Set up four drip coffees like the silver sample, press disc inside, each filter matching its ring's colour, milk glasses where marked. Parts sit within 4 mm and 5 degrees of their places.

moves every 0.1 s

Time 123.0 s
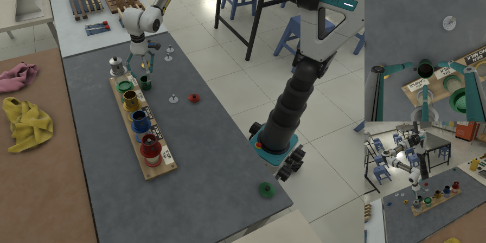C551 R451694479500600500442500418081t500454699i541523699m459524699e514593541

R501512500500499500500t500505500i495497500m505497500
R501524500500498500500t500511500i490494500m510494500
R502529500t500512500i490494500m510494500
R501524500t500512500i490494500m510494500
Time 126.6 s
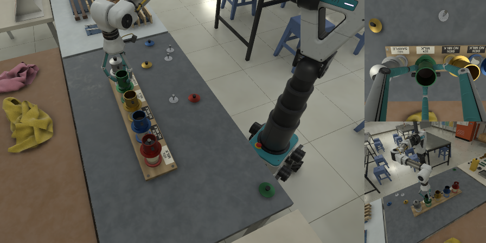C551 R431675455500600500486500401047t500472699i526515699m474515699e503587513

R501511500
R502506500
R502503500
hold
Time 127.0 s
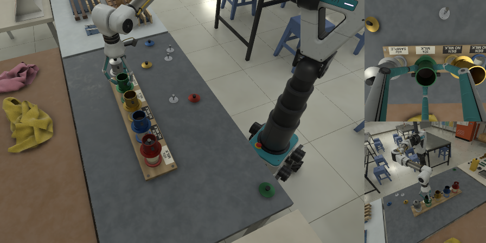C551 R431679455500600500486500401047t500472699i526515699m474515699e503589512

hold
hold
R502499500t500504499i493497498m507497498
R502500500t500501500i500500501m500500501
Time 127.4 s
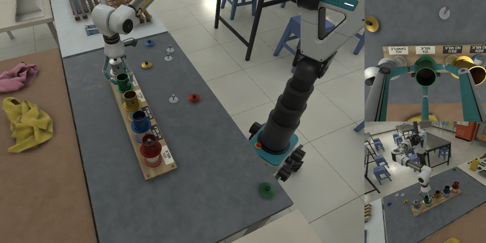C551 R431679455500600500486500401047t500472699i526515699m473515699e503589512

R502499500t500499500i501500500m499500500
R502498500t500498500i501501500m499501500
R502497500t500497500i501501499m499501499
R502494500t500497500i502501500m498501500
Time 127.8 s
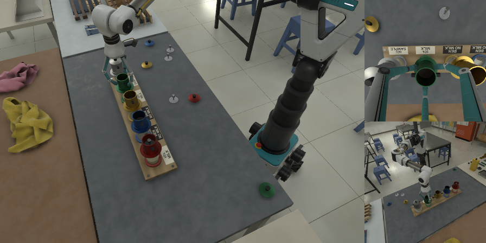C551 R431679455500600500486500401051t500470699i528516699m472516699e503589512

R502486501t500493500i506503500m494503500e500494497
R502476501t500493500m495503500
R504468506
R508464512t500498501
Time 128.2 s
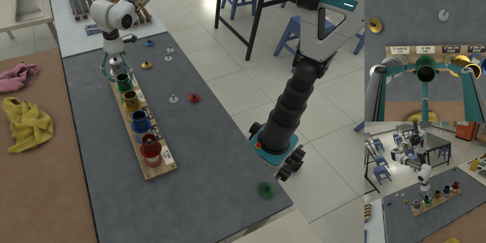C551 R431674455500600500486500401064t500462699i534519699m466519699e503586513

R516472529t500499501
R522482544
R528493557
R530499562
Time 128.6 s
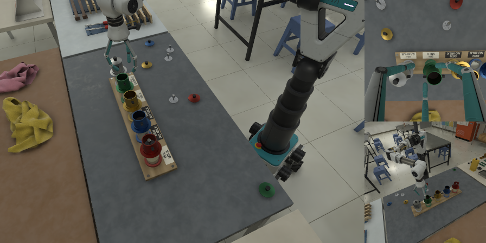C551 R437667467499600500486500401065t500461700i534519699m466520699e507586528

R532504563
R532507563
R532509563
R531511563
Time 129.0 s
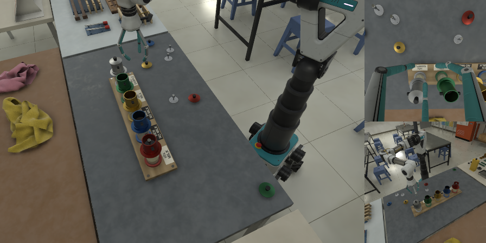C551 R447669487499600500486500401065t500461700i534519699m466520699e518592548

R531512563
R531513563e541522544
R531514563e541523541
R531516562e545524539
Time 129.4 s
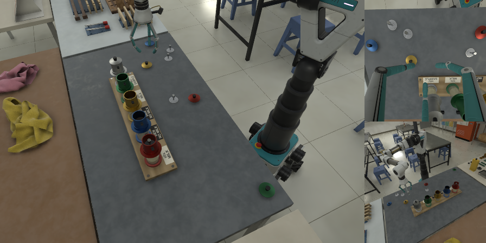C551 R455673505499600500486500401065t500461700i534519699m466520699e531599563

R531518561e545522535
R531519561e546520532
R531521561e544516528
R530522561e544514525
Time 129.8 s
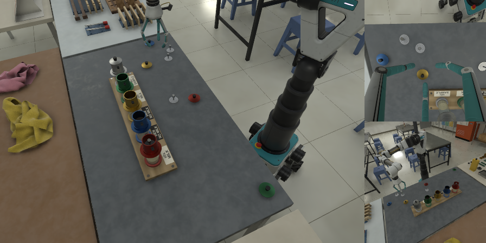C551 R466680527500600500486500401065t500461700i534519699m466520699e547606574

R529525560e544514522
R528527558e543513519
R527532555e540511516
R524534549e532507512
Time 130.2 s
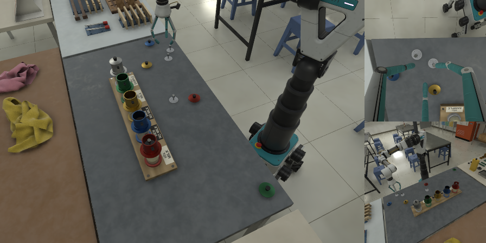C551 R475689546500600500486500401065t500461700i534519699m466520699e561611581

R518533535e521506507
R511528521e511505503
R506518509
R503509503
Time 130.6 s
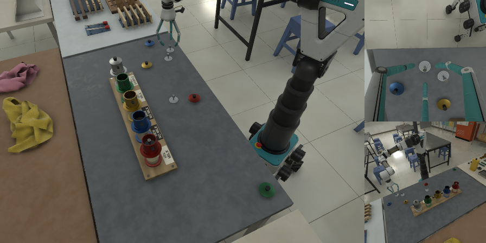C551 R480699556500600500486500401065t500461700i534519699m466520699e568612583

hold
hold
hold
hold
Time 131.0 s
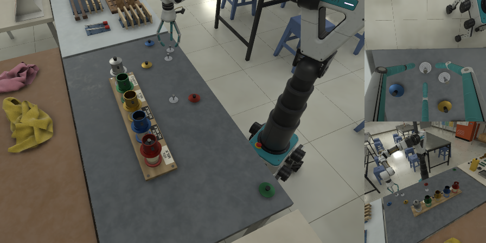C551 R480700556500600500486500401065t500461700i534519699m466520699e568613583

hold
R500498498
R499498497
hold
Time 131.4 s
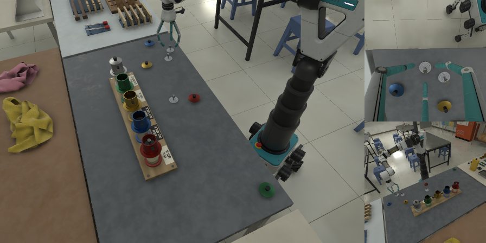C551 R480700556500600500486500401065t500461700i534519699m466520699e568612583

R500499498
hold
hold
R501506500t500506500i496498501m504498501
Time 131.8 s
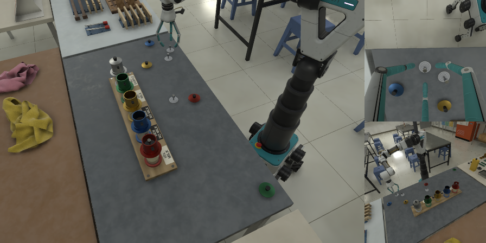C551 R479700555500600500486500401065t500461700i534519699m466520699e567612583

R500513500t500511500i491495501m509495501
R500514500t500512500i490494500m510494500
R500510499t500512500i489494500m511494500
R501504499t500512500i489494500m511494500
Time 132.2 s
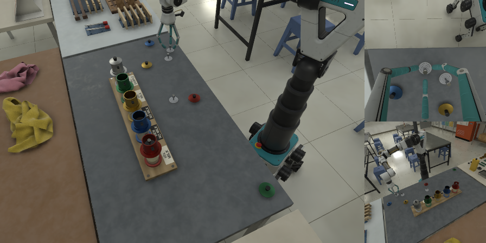C551 R479703556500600500486500401043t500473700i525514700m475514700e566612583

Rt500512500i489494500m511494500
Rt500511500i489494500m511493500
Rt500504499i495497498m505497498
Rt500502500i499499500m501499500
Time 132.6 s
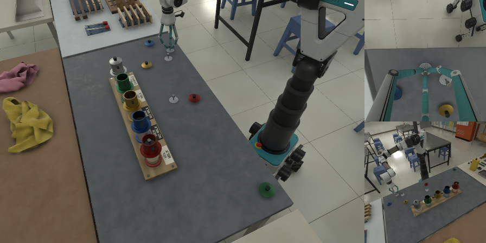C551 R479704556500600500486500401012t500488700i511506700m489506699e566612583

Rt500502500i498499500m502499500
Rt500506498i493496498m507496498
Rt500510496i487493495m513493495
Rt500511496i486492494m514492494
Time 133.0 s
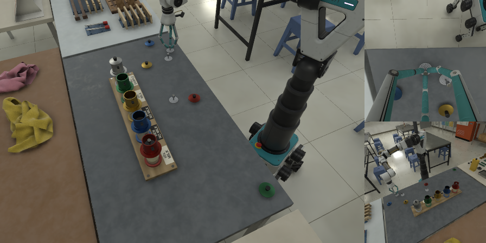C551 R479704556500600500486500401009t500490699i510506699m490506699e566612583

Rt500509497
hold
hold
R500488497t500507498i489493496m512493496
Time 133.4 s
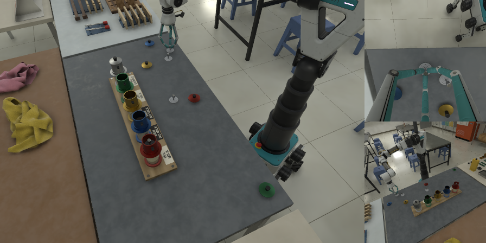C551 R479704556500600500486500401008t500491698i509506699m490505699e566612583

R499475493t500506498i490494496m510494496e497500499
R496461480i491495497m509495497e491498497
R493453466t500505499m509496497e483497494
R488451452i492496497m508496497e472493490
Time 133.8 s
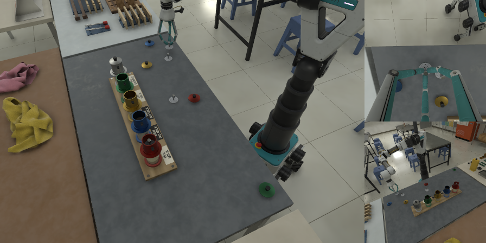C551 R478695551500600500486500401009t500490699i510506699m490505699e565612583

R486454442e463489486
R484459437t500505498i493496497e459488483
R484463434e455487479
R483467432t500504498m507496497e452485475
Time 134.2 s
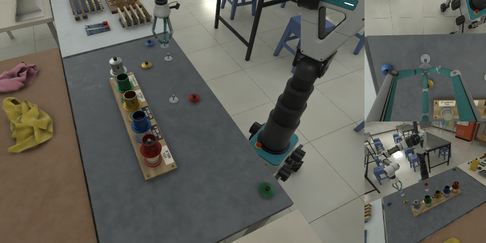C551 R473681532500600500486500401009t500490699i510506699m490505699e553608578

R483470431t500504499e453484473
R483472430
R483474430m507497498
R483475430
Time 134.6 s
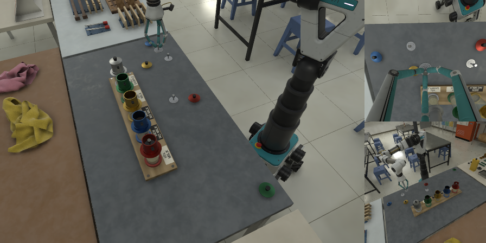C551 R467673513500600500486500401009t500490699i510505699m490505699e538603569

R483477429499500500500
R483478429
R483479429
R483481428
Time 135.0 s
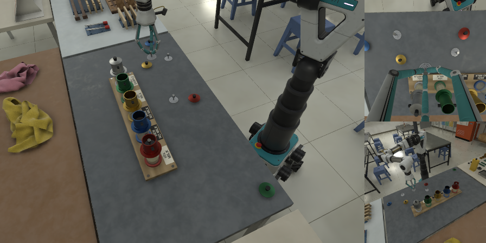C551 R460665487500600500486500401009t500490699i510505699m490506700e523594555

R483482428i493498498m508496497e464475444
R483483428e466473440
R483484428
R482486428
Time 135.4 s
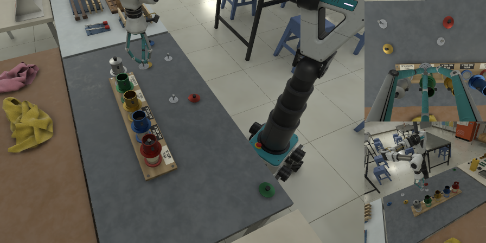C551 R453660464501600500486500401009t500490699i510505699m490506699e511586536

R482488427
R482491427
R483495428
R486501437e489493433
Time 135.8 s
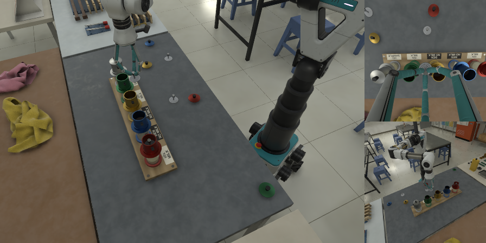C551 R446658441501600500486500401009t500490699i510505699m490506699e504581513

R489508449e492499442
R494510468
R497509484
R500505495
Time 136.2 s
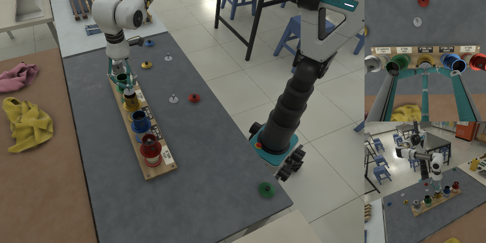C551 R443661427500600500486500401009t500490699i510505699m490506699e502580499

hold
hold
hold
hold
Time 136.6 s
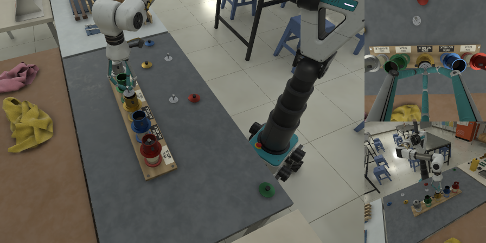C551 R443661427500600500486500401009t500490699i510505699m490506699e502581499

hold
R503498502
hold
R503498502
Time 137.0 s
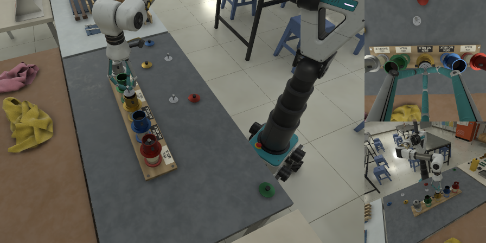C551 R443661427500600500486500401009t500490699i510505699m490506699e502581499

hold
hold
R502504501
R501509501
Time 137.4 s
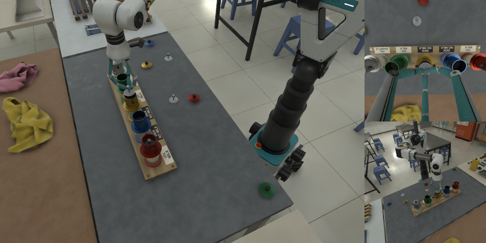C551 R443661427500600500486500401009t500490699i510505699m490506699e502581500

R501513501
R501514500
R502517500t500503499i492499498m509496497
R502520500
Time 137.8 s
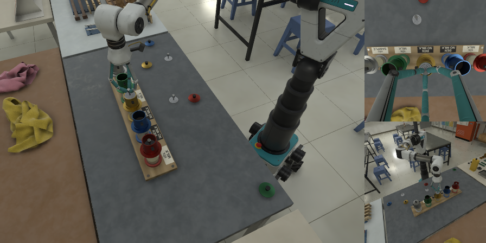C551 R443667427500600500486500401009t500490699i510506699m490506700e502583499

R502519500
R502515500
R502509500
hold
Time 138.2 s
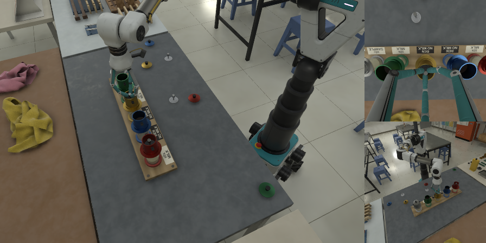C551 R443673427500600500486500401009t500490699i510506699m490506700e501585499

hold
hold
Rt500502499i495498498m507497497
R502498500t500501499i498499499m502499499
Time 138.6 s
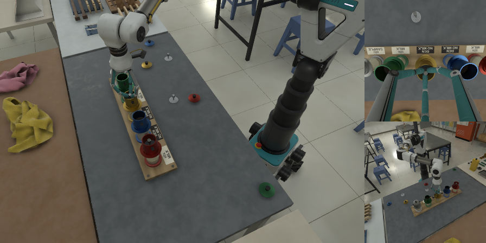C551 R443673428500600500486500401009t500490699i510506699m490506699e501586499

Rt500499500i501500500m499500500
Rt500499500i501501500m499501500
Rt500498500i502501500m499501500
Rt500497500i502502500m498501500
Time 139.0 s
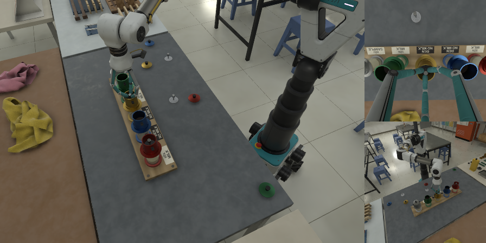C551 R443673428500600500486500401012t500489699i511507699m488506700e501586499

Rt500497500i503502500m497502500
Rt500497500
Rt500497501
R502498500t500496501i503502501m496502501
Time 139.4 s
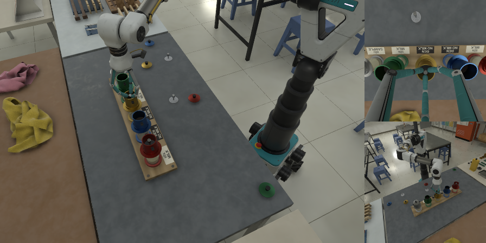C551 R443673427500600500486500401014t500488698i512507699m488507699e501586499

R502497500
R502494500t500496501i504503501m495503501
R502491500t500496501
R502486500t500496501i505503501m494503501
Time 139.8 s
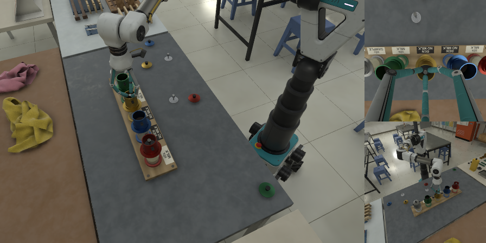C551 R443672428500600500486500401016t500485699i511508699m488508699e501585499

R502484500t500497501i506503501
R502486500t500501500i500499500m500499500
Rt500501500i498498500m503498500
hold
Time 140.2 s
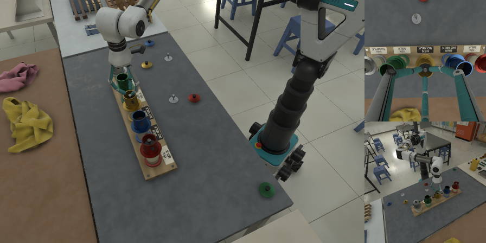C551 R443668427500600499486499401022t500484700i515509700m484509700e501584500

hold
hold
R503492506t500497500i502501500m498502500e500495502
R506486514t500492500i507504500m493505500
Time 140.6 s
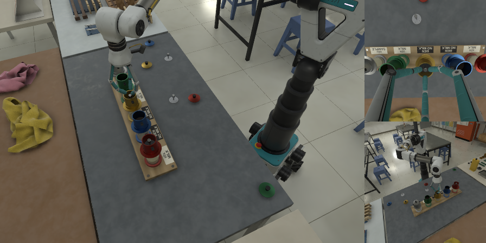C551 R443668428500600500486500401021t500483700i514509700m485508700e501584500

R511486531t500491500i508505500m492505500
R516491548
R520499561
R521504566i501500500
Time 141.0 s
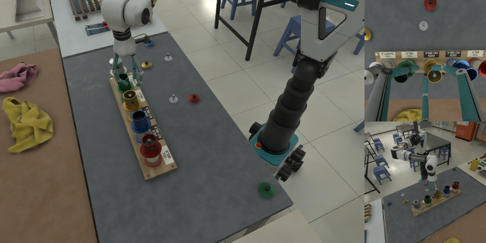C551 R447665440499600499486499401039t500474700i522513700m478513700e504583514

R522509567
R522511567
R522513567
R522514567
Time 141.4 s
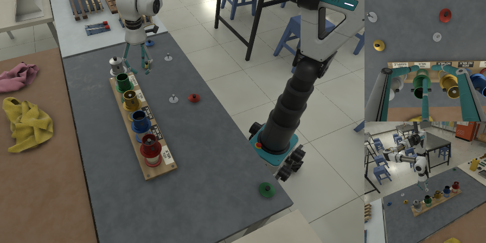C551 R454668462500600499486499401039t500474700i523513700m478513700e511588536

R522515567
R522517566
R522518566501500500500
R522519566e539519546
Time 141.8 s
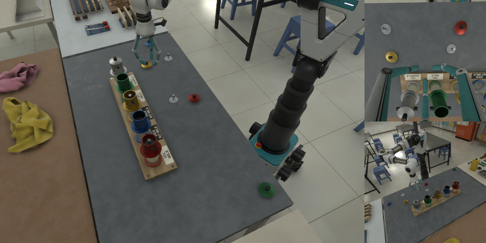C551 R460674483500600499486499401039t500474700i523513700m478513700e522594553

R522519566e541522543
R522520565
R522522564
R521524564
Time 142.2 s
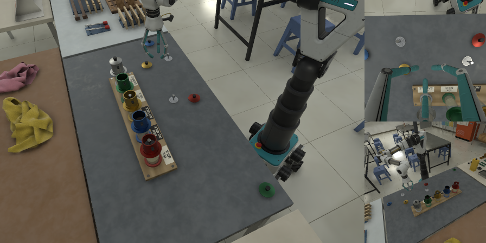C551 R467681505499600500486500401039t500474700i523513700m478513700e536601567

R521525564e543515530
R521526563e543515527
R520529560
R519532554
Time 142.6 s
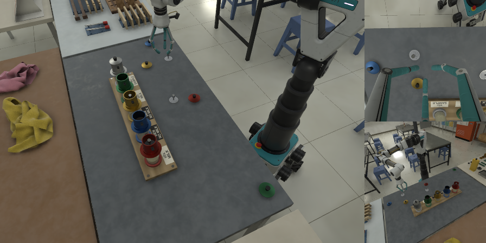C551 R474690525500600500486500401039t500474700i523513700m478513700e550606577

R514530541
R509526526
R505517513
R502508505
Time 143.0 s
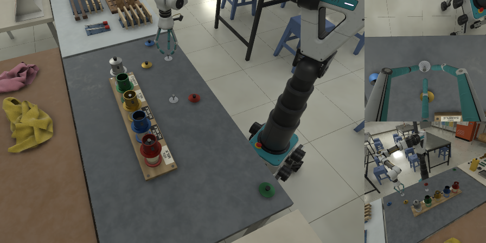C551 R477699536500600500486500401039t500474700i523513700m478513700e557607580

hold
hold
hold
hold
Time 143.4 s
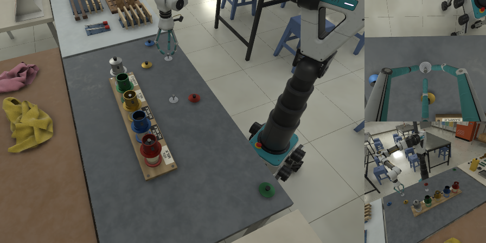C551 R477700536500600500486500401039t500474700i523513700m478513700e557607580

hold
R501499498
R500499497
Re497503498
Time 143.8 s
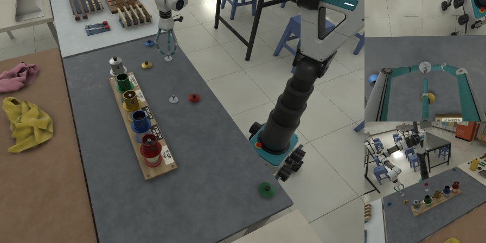C551 R477700536500600500486500401039t500474700i523513700m478513700e557607580

hold
hold
hold
hold
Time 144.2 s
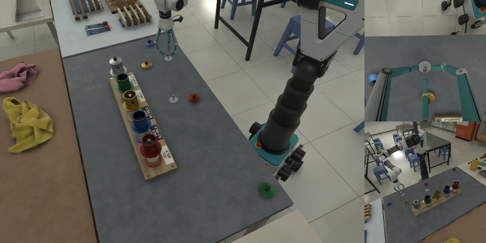C551 R477700536500600500486500401039t500474700i523513700m478513700e557607580

R501506500t500506500i495497500m505497500
R501512501t500512500i490494500m510494500
R501514501t500512500i489494500m511494500
R501510500t500502499i498499499m502499499
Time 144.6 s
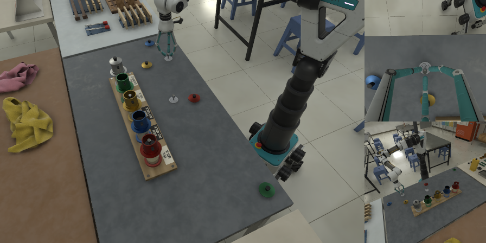C551 R477703536500600500486500401018t500485700i514508700m486508700e556607580

Rt500506498i493496497m507496497
Rt500503500i498499500m502498500
hold
Rt500499500i501500500m499500500
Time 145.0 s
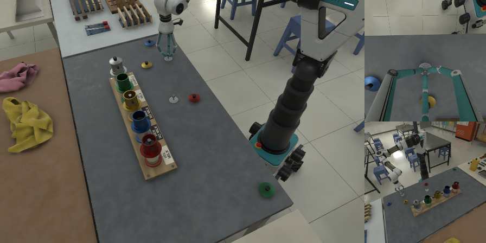C551 R477704536500600500486500401012t500488699i511506699m489506699e556607579

Rt500503498i495497497m505497497
Rt500507497i490494496m511494496
Rt500508497i489494496m511494496
hold
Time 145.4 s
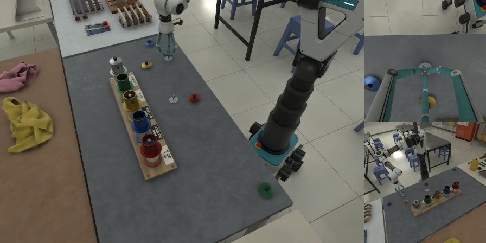C551 R477704536500600500486500401009t500489698i510505698m491505698e556607579

R500493498t500506498i492495497m508496497
R498484494t500504499i493496498m506497498
R492472484i494497498m505497498e488499494
R485462470t500503499i495497498e477498488
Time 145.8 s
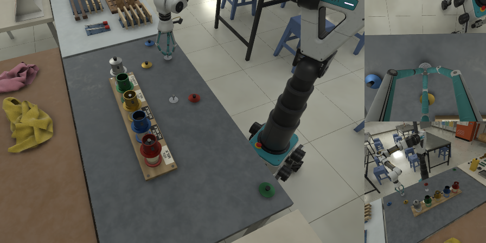C551 R476702535500600500486500401009t500489698i510505698m491505698e555607579

R478457456m504498498e467495482
R473456448t500503499i496497498e457490475
R471457444e454486471
R470459442i496498499m504498499e450483465
